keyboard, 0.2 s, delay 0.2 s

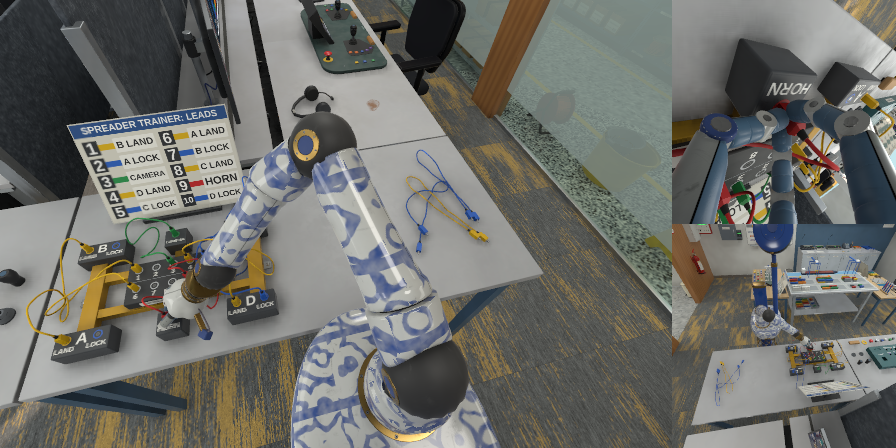R -394 717 245, -65 75 -9, -75 -66 -10, 3, tips 0 -4 143, 12 4 145, -11 4 145. Base. Camera 1585, 0 81 58, 100 0 0

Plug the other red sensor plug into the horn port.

> z2 thumb 0 -12 7 index 25 9 15 middle -24 9 15
